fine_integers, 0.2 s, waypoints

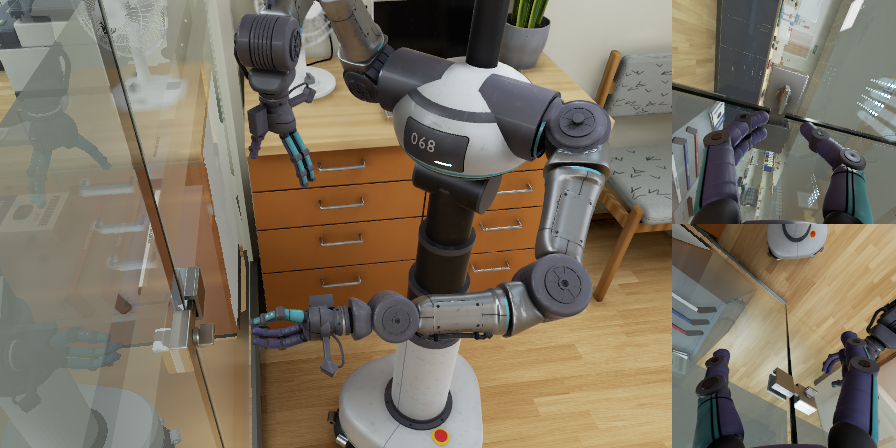R 352 -111 1186, 0 0 -100, 0 100 0, 83, tips 0 -50 96, 8 49 97, -8 49 97. L 510 -16 1060, 71 -70 1, 13 15 98, 25, tips 0 19 96, 8 -17 96, -8 -18 97. Camera 796 328 1608, -60 -46 -65, -61 79 0
35222,-11149,118577,8,-31409,1,8320,0,-4983,9610,760,4898,9687,-760,4898,9687,51021,-1619,105990,13849,7540,4630,2513,0,1851,9560,760,-1738,9628,-760,-1845,9663

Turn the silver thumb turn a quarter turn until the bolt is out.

35181,-11180,118614,3,-31414,1,8320,0,-4982,9610,760,4898,9687,-760,4898,9687,48380,881,106055,13777,7652,4453,4592,0,3051,9560,760,-2938,9628,-760,-2945,9663
